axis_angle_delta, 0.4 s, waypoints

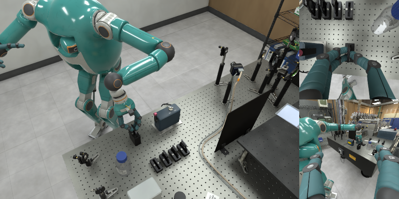R 397 -62 328, -24 96 -11, 97 24 4, 126, tips 0 -75 146, 12 74 147, -12 74 147. L 401 539 106, 12 34 -93, 83 -55 -10, 1, tips 0 9 146, 12 -10 146, -12 -9 147. Camera 893 867 901, -62 -30 -73, -42 91 -3

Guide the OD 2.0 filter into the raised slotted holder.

right position: 0.0 0.0 0.0
left position: 0.0 0.0 -0.1; gripper: 1.5; thumb: 0.0 0.9 0.0; index: 0.0 -0.8 0.0; middle: 0.0 -0.7 0.0
